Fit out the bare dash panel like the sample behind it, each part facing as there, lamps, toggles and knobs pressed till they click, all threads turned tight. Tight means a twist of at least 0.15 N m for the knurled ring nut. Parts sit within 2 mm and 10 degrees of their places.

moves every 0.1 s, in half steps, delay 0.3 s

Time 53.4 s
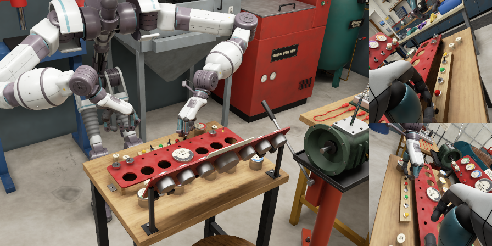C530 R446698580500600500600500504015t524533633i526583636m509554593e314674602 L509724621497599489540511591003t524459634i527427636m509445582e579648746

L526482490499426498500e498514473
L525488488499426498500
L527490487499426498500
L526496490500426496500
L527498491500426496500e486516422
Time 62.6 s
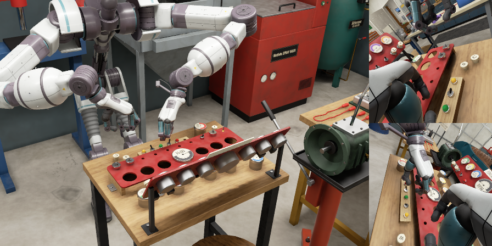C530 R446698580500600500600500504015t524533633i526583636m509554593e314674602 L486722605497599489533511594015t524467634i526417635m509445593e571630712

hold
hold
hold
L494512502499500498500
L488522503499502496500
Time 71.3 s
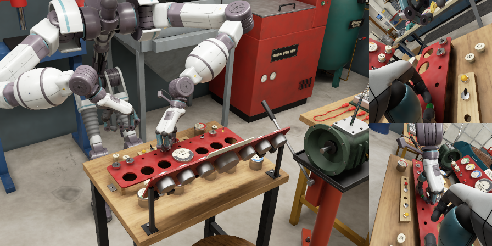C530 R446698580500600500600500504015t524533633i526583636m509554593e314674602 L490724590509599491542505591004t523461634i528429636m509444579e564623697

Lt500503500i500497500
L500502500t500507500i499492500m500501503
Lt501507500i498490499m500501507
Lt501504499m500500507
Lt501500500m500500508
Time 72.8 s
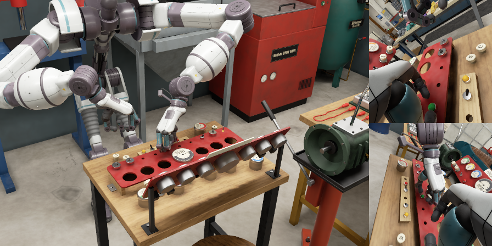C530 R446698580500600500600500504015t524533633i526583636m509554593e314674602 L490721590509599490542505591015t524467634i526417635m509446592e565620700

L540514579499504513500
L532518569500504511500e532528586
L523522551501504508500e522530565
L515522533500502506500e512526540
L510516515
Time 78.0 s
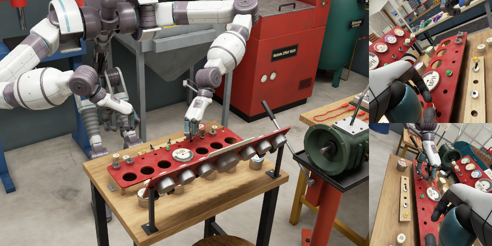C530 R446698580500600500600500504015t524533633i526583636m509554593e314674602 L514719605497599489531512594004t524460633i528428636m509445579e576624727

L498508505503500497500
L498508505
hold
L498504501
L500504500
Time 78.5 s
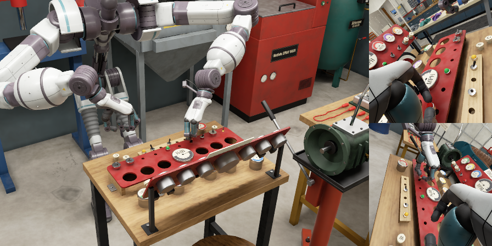C530 R446698580500600500600500504015t524533633i526583636m509554593e314674602 L514720606499599490531510595004t524460633i528428636m509445579e576625727

hold
L500504500
L500506500
L500506500
L500508500
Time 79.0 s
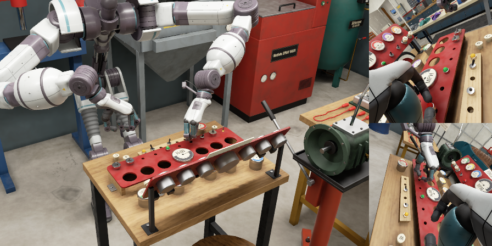C530 R446698580500600500600500504015t524533633i526583636m509554593e314674602 L514721606499599490531510595004t524460633i528428636m509445579e576626727

L500508500
L500508500
L500508500
hold
hold
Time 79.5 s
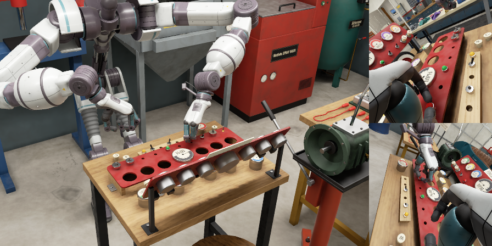C530 R446698580500600500600500504015t524533633i526583636m509554593e314674602 L514723606499599490531510595004t524460633i528428636m509445579e576627727

L500500500
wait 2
L500502500t502484493i502515492m500500501
L500506500t503475487i504523486
L500510500t504472484i506526483
L500516500t504471483i506527482m500499499
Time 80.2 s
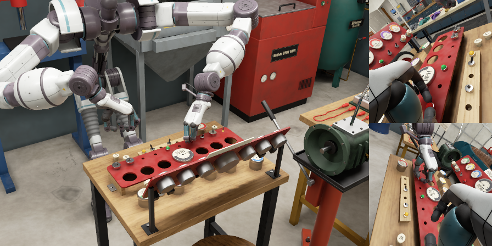C530 R446698580500600500600500504015t524533633i526583636m509554593e314674602 L514724606499599490531510595004t524460633i528428636m509445579e576628727

L500522500e499504492
L500528500e499508492
L500532500
L500538500
hold
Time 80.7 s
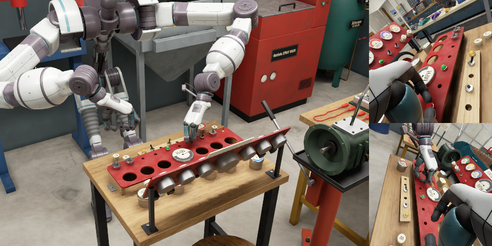C530 R446698581500600500600500504015t524533633i526583636m509554593e315675602 L514725606499599489531510595004t525460633i527428636m509444579e576628726

hold
L500528500
L500518500
L500510500
L500502500
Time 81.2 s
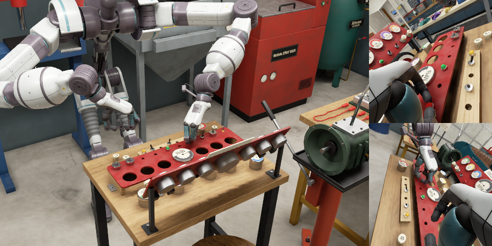C530 R446698581500600500600500504015t524533633i526583636m509554593e314674602 L514725606499599489531511594004t525461633i527428636m509444579e576628726

hold
L498502501
hold
hold
R511514506499500498500 Lt502484492i503515491
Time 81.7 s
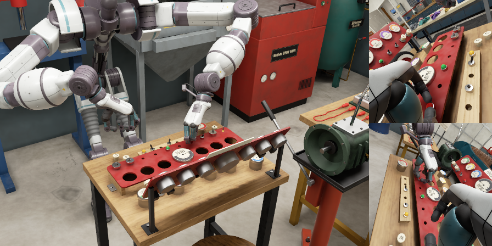C530 R446698580500600500600500504015t524533633i526583636m509554593e314674602 L514724606499599490531510595004t525460634i527428637m509444579e576627726

R523530514500500496500 Lt500501500i500501500
R538548524500500494500 Li500499500
R546558529501500491500 L501500502500502500500t500501500
R552570533501500491500 L505480507500506500500t500502500i500498500e503488512
R551570531501500491500e523542508 L509460512502512499500i500498500e503484525
R541558527500500494500e510520504 L516454524504522499500t500505500i499495499m500501502e505478535
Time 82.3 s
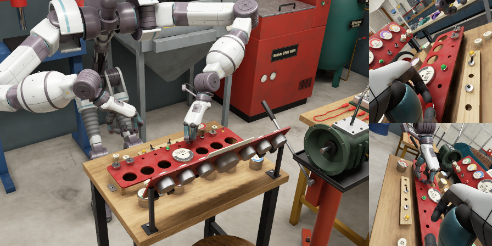C530 R452705584504600500600496504015t524533633i526583636m509554593e317680603 L513725606499599490531510595004t525461634i527428637m509444579e576627726

R529536519498500494500e511520506 L523456532502532499500t500506500i499491499m500501507e506488543
R521536515500500496500 L524466538504536500500t500506500i499492499m500502509e510514548
R520532512500500496500e507520506 L526462539504540500500t500502499m500501509e512542551
R516528509e505516507 L530456548506550498500m500500507e510556552
R512526508499500498500 L536454559506558498500t500499500e508548546
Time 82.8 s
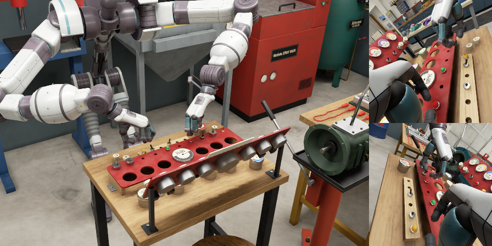C530 R462718590509600500600491504015t524533633i526583636m509554593e321687604 L516716610499600492545508589012t524466634i526422636m509445582e577624733

R507518506499500498500 L539452564506562498500e504532533
R503506501 L539448566506564498500m500500501e502512521
L534456558505558496500e501498513
L528464543505546496500e499492498
L517482526506528498500e500496494
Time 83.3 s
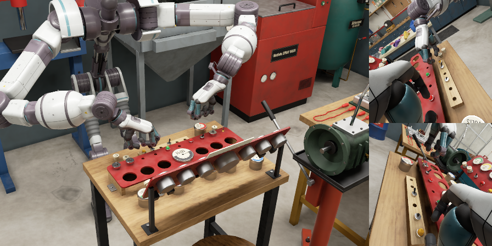C530 R466725592511599500599489505015t524533633i526583636m509554593e323692605 L525705624498600495579504561016t524467633i526417635m509446592e579634746

Le500498494
L501500502
hold
hold
hold
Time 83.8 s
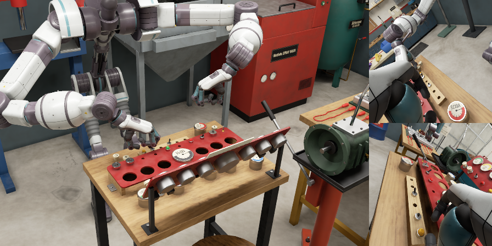C530 R466725592512599500599488505015t524533633i526583636m509554593e323692605 L531697634499600498595501531015t524467634i526417635m509446593e579634747

R499510507
R499522513
R498530516
R500528511
R500522504
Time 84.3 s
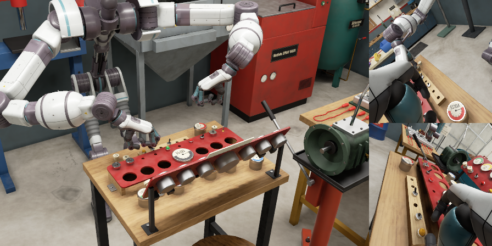C530 R466727593512599500599488505015t524533633i526583636m509554593e323693606 L530698634500600499595501531015t524467634i526417635m509446593e579634747

R499516503
R500508500
R500504500
hold
hold
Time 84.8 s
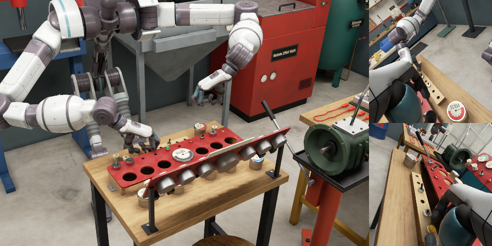C530 R465732595512599500599488504015t524533633i526583636m509554593e322695608 L530698634500600499595501531015t524467634i526417635m509446593e579634747

Rt500503500i501496500
Rt500505500i501494500
Ri501494500
Ri500494500
Ri500494500
Rt500501500i501494500
Rt500502500i501494500
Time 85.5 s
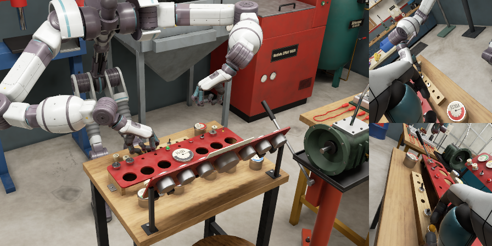C530 R466733595512599500599488504008t524537634i527577636m509554593e322695608 L530698634500600499595501531015t524467634i526417635m509446593e579634747

Rt500499499i500499499
Rt500503498i500497497m500500499
Rm500500497
Rt500504499i501496499m500499496
R500498500t500504499m500500496
R500488500t500505498i501495498m500500496
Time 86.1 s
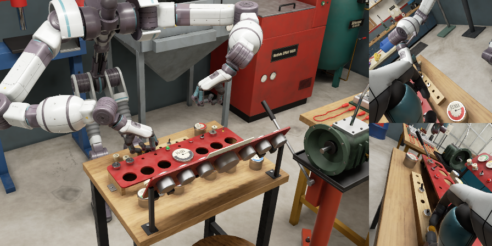C530 R466732595512599500599488504004t524538633i527572635m509554592e322695608 L530698634500600499595501531015t524467634i526417635m509446593e579634747

R500470500t501506498i501494497m500500496
R511450500t501507498i501493497m500500496
R531438503500504500500t501506498i501494497m500500496
R556442506500508500500t501505498i501495498m500500496
R580456507500514500500m500501497
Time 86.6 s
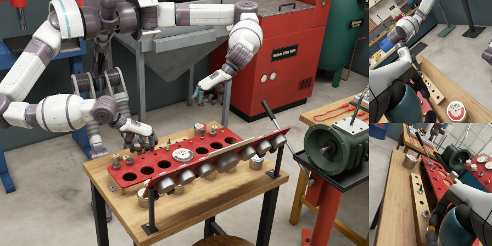C530 R466730595512599500599488504004t524539633i527571636m509554586e322694607 L530698634500600499595501531015t524467634i526417635m509446593e579634747

R595474507500516500500m500501498
R603486509500516500500e601512479
R596496509500516500500t501506498i501494497m500500499e597510485
R587502508500514500500t501507497m500500499
R569510507499512498500t501508497i501493496
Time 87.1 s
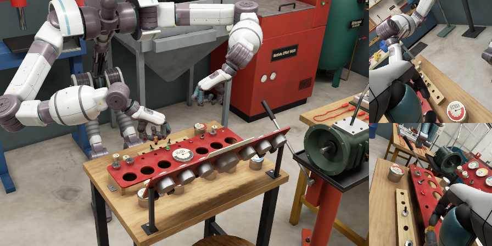C530 R481717596512599499599488496004t524539634i527571636m509555581e338694601 L530698634500600499595501532015t524467634i526417635m509446593e579634747

R549516504497508499500t501509496i501492495m500501499 L500500500
R529516501t501510496i501491495
R511508500499502498500t501509497i501492496
R503502501t500506498i501495498m500500499
Rt500505498
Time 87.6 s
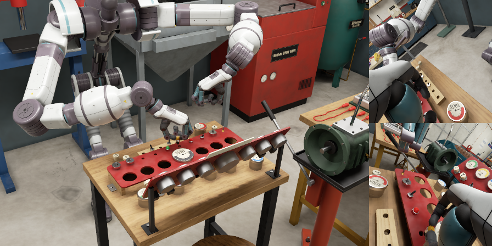C530 R501718598511599498598489485004t525539634i527571636m509556579e359697600 L531698634500600499595501531015t524467634i526417635m509446593e579634747

Rm500499500
hold
Rm500500501
R500502500501500502500
R499506503503500503500
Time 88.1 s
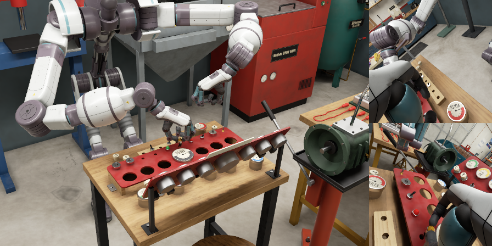C530 R503719598512599498598488484004t524539634i527571636m509555579e360698600 L531698634500600499595501532015t524467634i526417635m509446593e579634747

R498508505503500503500
R498508505504500505500
R499506503503500503500
R500506500
R498506501
R498504501
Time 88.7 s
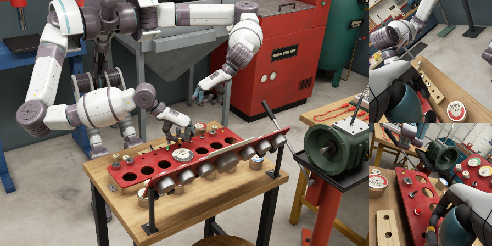C530 R502721599510600500598491484004t524539634i527571636m509556579e360698600 L531698634500600499595501531015t524467634i526417635m509446593e579634747

hold
R500504500
R500506500
R500508500
R500506500
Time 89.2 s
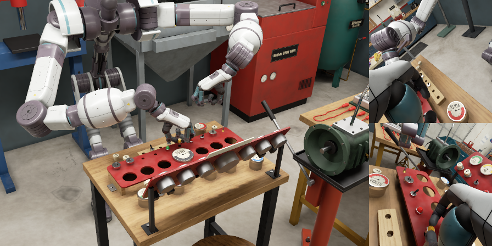C530 R502722599509600501598491484004t524539634i527571636m509556579e360698600 L530698634500600499595501531015t524467634i526417635m509446593e579634747

R500508500
R500508500
R500508500
R502504499
hold
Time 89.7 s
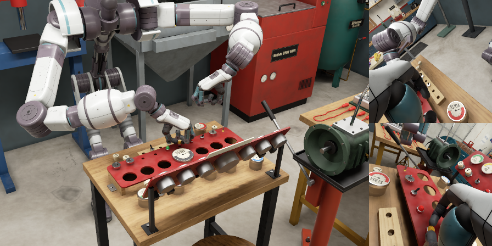C530 R502724599509600501598491484004t524539634i527571636m509556579e360699601 L531698634500600499595501531015t524467634i526417635m509446593e579634747

R500502500
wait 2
R500504500t502509496i502491495m500499502
R500506500t502516493i503485492
R500512500t503523488i504479486
R500518500t504527485i505476483m500501499
R500524500t504529483i505474481
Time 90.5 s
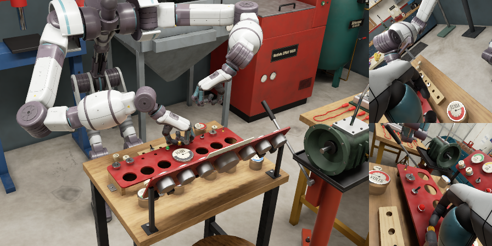C530 R502725599509600501598491484004t525539634i527571636m509555580e360700601 L530698634500600499595501531015t524467634i526417635m509446593e579634747

R500530500m500501498
R500534500t504529484i506473481
R500538500
R502540499
R502538499
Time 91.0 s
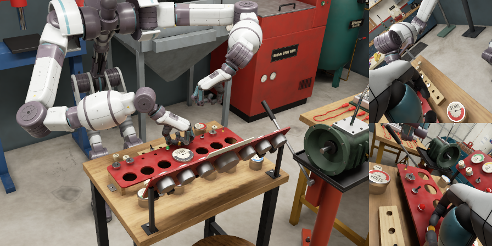C530 R502725599510600501598490484004t524539633i527571636m509556580e360700601 L530697634500600499595501531015t524467634i526417635m509446593e579634747

R500530500
R500520500
R500512500
R500504500
R500502500
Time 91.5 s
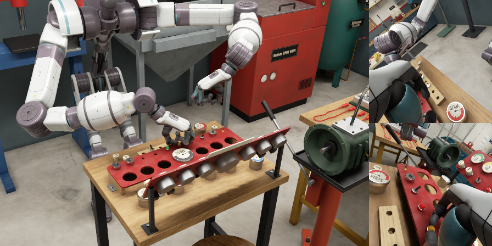C530 R502725599510600501598491484004t525539633i527571636m509556579e360700602 L530697634500600499595501532015t524467634i526417635m509446593e579634747

hold
hold
Rt502515493i503485492
Rt500499500i500499500
Ri499500500
R501504502i499501500
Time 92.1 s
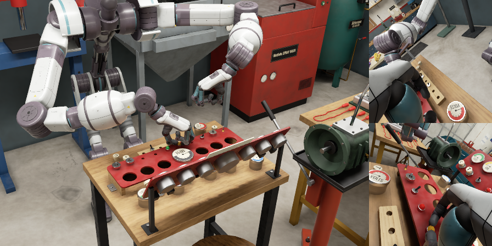C530 R502725599509600501598491484004t525539634i528571637m509556579e360700601 L530697634500600499595501531015t524467634i526417635m509446593e579634747

Rt500498500i499502500
Ri500502500
Rt500494500i499506500m500500501
Rt500493500i499512499m500499506
Rm500498509
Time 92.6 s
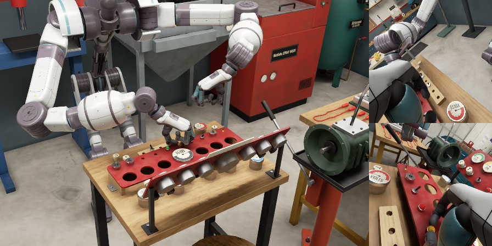C530 R502725599509600501598491484007t524537634i527573636m509556579e360700601 L531698634500600499595501532015t524467634i526417635m509446593e579634747

Rt499498500i499505499m500498509
Rt500501500m500500507
Rt500502500m500500505
hold
hold
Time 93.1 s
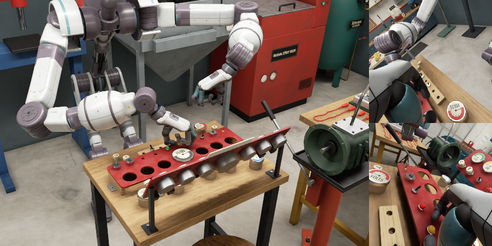C530 R502725599509600501598491484017t524531634i525584635m509554590e360700601 L531698634500600499595501532015t524467634i526417635m509446593e579634747

R499492503500498500500
R496478506500492500500
R487474512500476500500
R475482523499456498500e480472487
R468494532499442496500
R464500534499436496500
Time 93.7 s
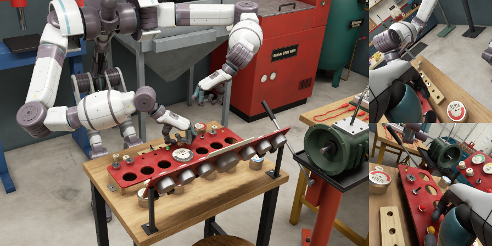C530 R501723600509600501599491488016t524533634i525584635m509554593e359698600 L531698634500600499595501531015t524467634i526417635m509446593e579634747

R467508530499442496500
R475512525499454498500
R483514517502470499500
hold
R499504503503496501500
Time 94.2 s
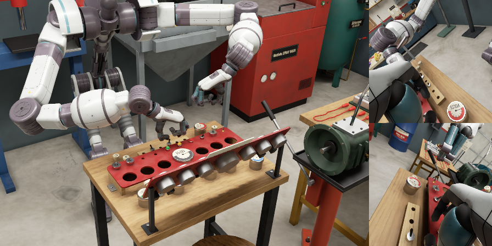C530 R494721606511599503594489532016t524533634i525584635m509554593e355695599 L530698634500600499595501532015t524467634i526417635m509446593e579634747

R500500500500498500500
hold
hold
hold
R497510508501500502500
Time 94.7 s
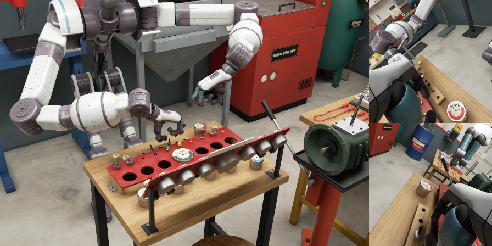C530 R492723609511599505589488545016t524533634i525584635m509554593e355696599 L531698634500600499595501532015t524467634i526417635m509446593e579634747

R494522513
R494530513
R495530509
R496528506
R499524503
R500518500
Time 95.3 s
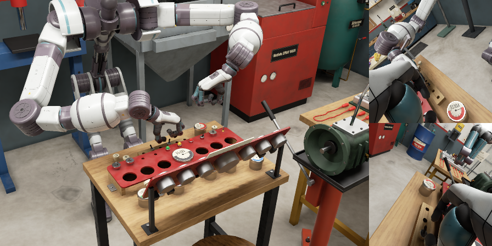C530 R491727611510599505589489545016t524533634i525584635m509554593e354698601 L531698634500600499595501531015t524467634i526417635m509446593e579634747

R500512500
hold
hold
hold
Rt500503500i501497500
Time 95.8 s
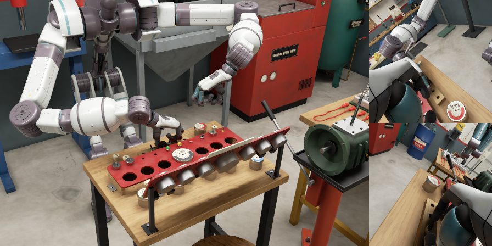C530 R491732611510599505589489545016t524533634i525584635m509554593e353700602 L531698634500600499595501532015t524467634i526417635m509446593e579634747

Rt500504500i501495500
hold
Rt500503499i500495500
Ri500495500
Rt500502500i501495500
Rt500502500i501495500
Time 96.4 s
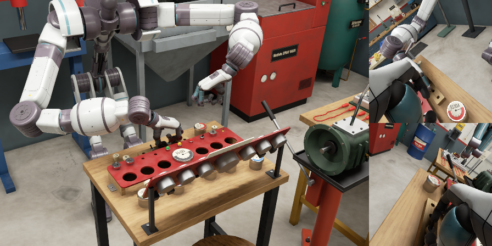C530 R491732611510599505589489545010t524536634i526579635m509554593e353700602 L531698634500600499595501532015t524467634i526417635m509446593e579634747

Rt500503500i501495500
Rt500504500i500495500
Rt500501499i500499499
Rt500504498i500496497m500500498
Rt501507496i502493495m500499496
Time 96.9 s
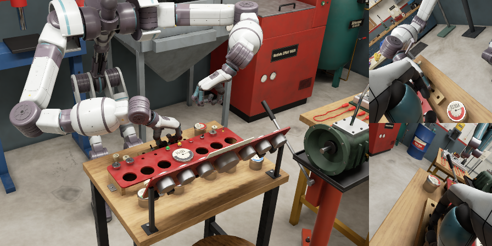C530 R491732611510599505589489545003t524539633i527572636m509554593e353700602 L531698634500600499595501532015t524467634i526417635m509446593e579634747

Rt501508497i502492496
R500498500t501509497i502491496m500500496
R500486500m500500496
R500466500m500500496
R494450491500514500500m500500496
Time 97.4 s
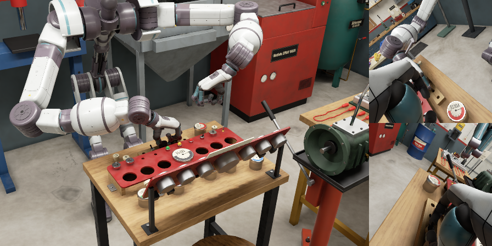C530 R491732611510599505589489545003t524539633i528572636m509553589e353700602 L531698634500600499595501532015t524467634i526417635m509446593e579634747

R486446480500536500500
R475452469498556501500t501509496m500500496e448476495
R471464464498566501500
R470478462499572498500
R470488462499574498500m500502498
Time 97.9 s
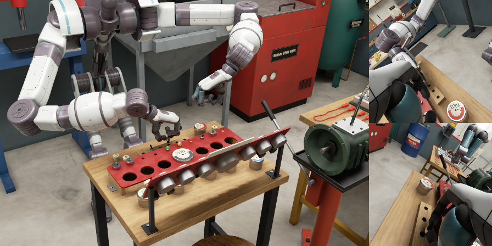C530 R490724609510599504593489534003t524539634i528572636m509554583e351697600 L531698634499600499595501531015t524467634i526417635m509446593e579634747

R469490461498574501500
R469492461498574501500
R472494462498574501500
R472496462498576501500
R471496460496576501500e532522504
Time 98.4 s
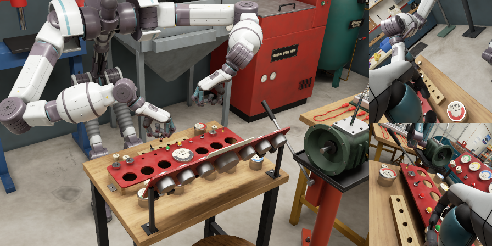C530 R481717598510599496594489467004t524539634i528572636m509555579e340697603 L531698634499600499595501532015t524467634i526417635m509446593e579634747

R469500461497574503500e540520503
R471502460497574503500e551520503
R471504460499574503500e558520505
R472506462499574503500e562520505
R472506462500574504500e568518503
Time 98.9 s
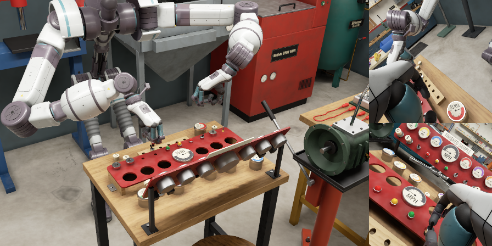C530 R473716588506599491554489416004t524539634i528572636m509555579e347703605 L531698634500600499595501531015t524467634i526417635m509446593e579634747

R478508468500564504500e553480481
R486510475500548504500e522418448
R487510479498534505500e503376432
R485510484499528503500e500380442
R489506489501518502500e501424465
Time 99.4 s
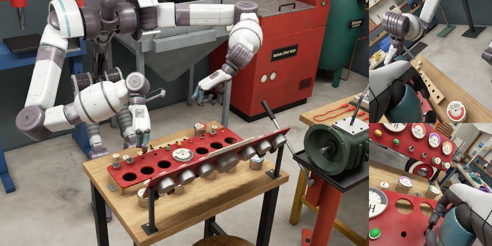C530 R466717579501599490500490401004t524539634i528572636m509555579e357705605 L531698634500600499595501531015t524467634i526417635m509446593e579634747

Re501470487
hold
hold
hold
R501502502502502499500e503492497
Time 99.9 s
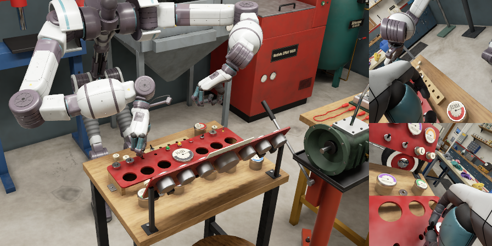C530 R464719576496599489480488403004t524539634i528572636m509555579e358683593 L531698634500600499595501531015t524467634i526417635m509446593e579634747

R503504503502508499500e507476491
R503506501502512499500e511462485
R505506502504512499500e514460486
R503508503504512499500e514464488
R503504503504514499500e517466489
